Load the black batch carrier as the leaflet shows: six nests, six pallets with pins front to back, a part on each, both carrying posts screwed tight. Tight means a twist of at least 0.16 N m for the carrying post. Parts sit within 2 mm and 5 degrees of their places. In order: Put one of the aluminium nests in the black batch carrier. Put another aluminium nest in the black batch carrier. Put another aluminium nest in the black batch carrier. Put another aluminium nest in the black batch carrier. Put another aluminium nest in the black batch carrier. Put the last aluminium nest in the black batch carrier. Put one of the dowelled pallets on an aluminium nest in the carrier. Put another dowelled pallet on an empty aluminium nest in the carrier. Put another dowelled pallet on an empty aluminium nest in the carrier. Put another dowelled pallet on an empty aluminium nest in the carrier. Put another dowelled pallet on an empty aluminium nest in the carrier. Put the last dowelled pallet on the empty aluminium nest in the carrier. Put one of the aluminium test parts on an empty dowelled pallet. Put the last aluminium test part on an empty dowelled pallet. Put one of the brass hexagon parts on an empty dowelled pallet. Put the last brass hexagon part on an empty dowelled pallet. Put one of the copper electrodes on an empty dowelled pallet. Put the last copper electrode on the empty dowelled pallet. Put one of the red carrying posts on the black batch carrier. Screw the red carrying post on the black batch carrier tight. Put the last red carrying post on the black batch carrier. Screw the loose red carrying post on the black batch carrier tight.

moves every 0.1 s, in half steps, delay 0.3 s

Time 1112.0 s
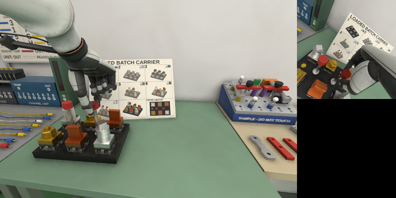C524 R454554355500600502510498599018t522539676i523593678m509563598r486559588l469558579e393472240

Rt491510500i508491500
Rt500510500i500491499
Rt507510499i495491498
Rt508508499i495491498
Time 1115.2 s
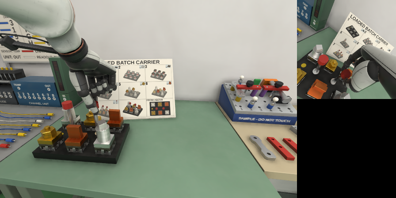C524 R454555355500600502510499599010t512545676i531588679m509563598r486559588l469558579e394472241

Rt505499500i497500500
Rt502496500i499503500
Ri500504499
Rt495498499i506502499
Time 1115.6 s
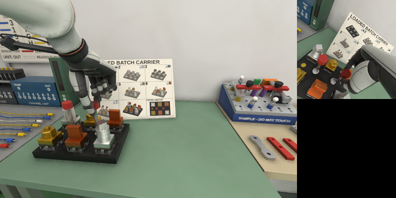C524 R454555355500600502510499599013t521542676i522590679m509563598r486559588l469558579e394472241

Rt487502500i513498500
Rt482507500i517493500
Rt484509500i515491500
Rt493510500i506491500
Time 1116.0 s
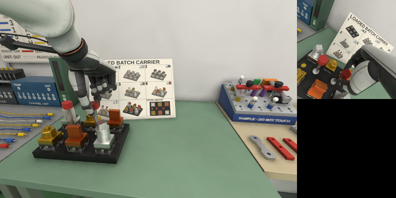C524 R454554355500600502510498599018t516539676i529593678m509563598r486559588l469558579e393472241

Rt502510499i499491499
Rt507510499i494490498
Rt508506500i494493498
Rt508504500
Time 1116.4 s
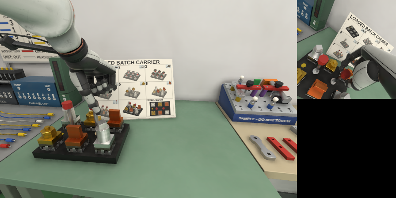C524 R454554355500600502510498599003t501549676i542583678m509563598r486559588l469558579e393472241

Rt509504500i495495498
Rt510503499i494495498
Rt512503498i493495497
Rt513504498i491495497
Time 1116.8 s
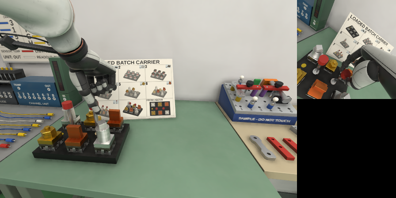C524 R454554355500600502510498599002t504550676i539583679m509563598r486559588l469558579e393472241

Rt513505498i491494497
Rt512507498i492493497
Rt511508498i495491498
Rt506500500i496500500
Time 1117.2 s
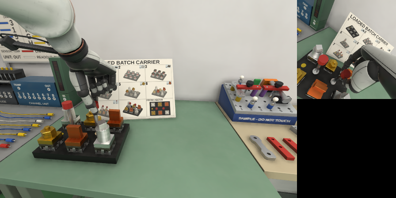C524 R454555355500600502510498599010t512544676i531588679m509563598r486559588l469558579e394472241

Rt503497500i498502500
Rt501496499i499504499
Rt498497499i503502499
Rt490500500i510500500
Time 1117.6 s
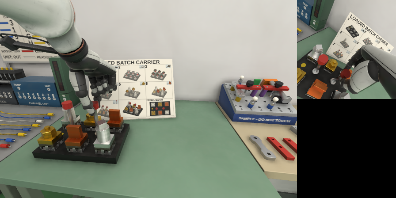C524 R454554355500600502510498599014t521542677i523591679m509563598r486559588l469558579e394472241

Rt484505500i516495500
Rt482509500i516491500
Rt489510500i509491500
Rt498509500i501491499
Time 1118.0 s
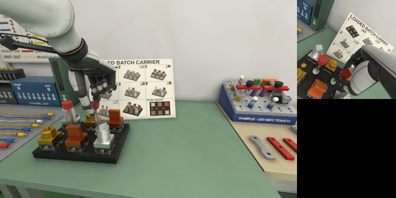C524 R454554355500600502510498599018t515539676i529593678m509563598r486559588l469558579e393472241

Rt506510499i496491498
Rt508509499i495491498
Rt508505500i495493498
Rt508504500i495494498
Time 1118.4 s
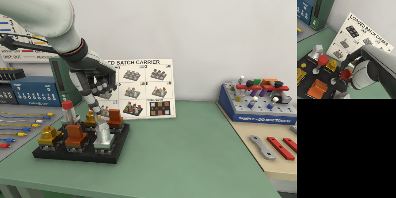C524 R454554355500600502510498599001t502550676i541583678m509563598r486559588l469558579e393472241

Rt510503499i494495497
Rt511503499i493495498
Rt513503498i492495497
Rt513504498i491494497
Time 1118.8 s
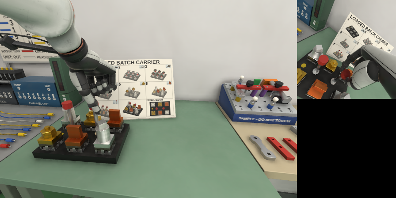C524 R454554355499600502510498599002t505550676i538583679m509563598r486559588l469558579e393472241

Rt513506498i492493497
Rt511508498i493492497
Rt510509498
Rt505499500i498501500
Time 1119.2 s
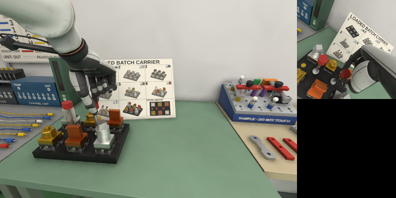C524 R454555355500600502510498599012t515543676i527589678m509563598r486559588l469558579e394472241

Rt503496500i500504500
Rt500496500
Rt493498500i506501500
Rt485503500i513497500
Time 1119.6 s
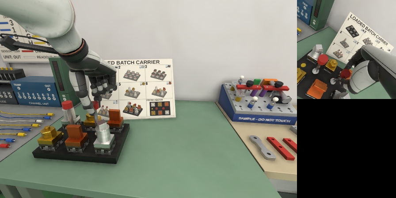C524 R454555355500600502510498599014t521541676i522591678m509563598r486559588l469558579e394472241

Rt482508500i517492500
Rt486510499i513491499
Rt495509499i505491499
Rt503509499i498491498
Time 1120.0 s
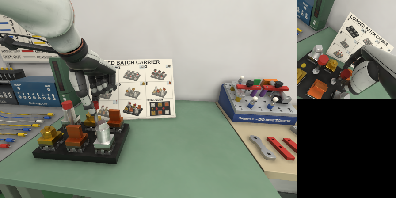C524 R454554355500600502510498599016t510540677i533592678m509563598r486559588l469558579e393472241

Rt508509499i495491498
Rt508506500i495493499
Rt508504500i495494499
Rt509503500i494495498
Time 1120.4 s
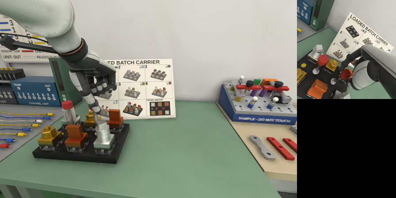C524 R454554355500600502510498599000t503551676i541582678m509563598r486559588l469558579e393472241

Rt510503499i493495497
Rt511504498i492495497
Rt513504498i492495497
Rt513506498i492494497
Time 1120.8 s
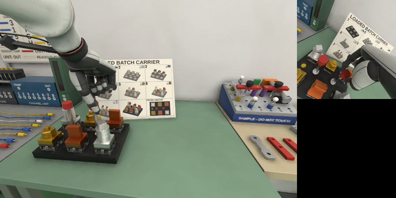C524 R454554355499600502510498599005t507548676i536585679m509563598r486559588l469558579e393472241

Rt512507498i493493497
Rt510508498i494492498
Rt505500500i496500500
Rt503497500i499503500
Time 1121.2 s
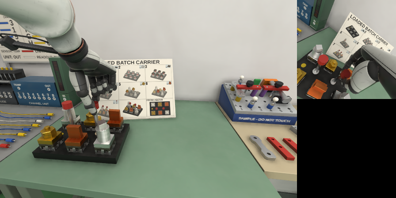C524 R454554355500600502510498599012t515543676i527589678m509563598r486559588l469558579e393472241

Rt501496500i500504500
R498500499t497497500i504502500
Rt489501500i511499500
Rt483506500i517494500
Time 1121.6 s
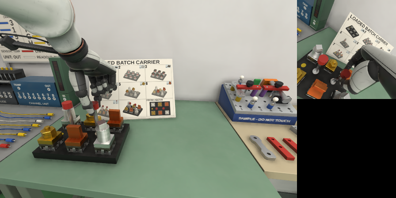C524 R454554355499600502510498599017t521540676i522593678m509563598r486559588l469558579e393472241

Rt483510499i516491499
Rt491509499i508491499
Rt500509499i500491499
Rt506509500i495491499
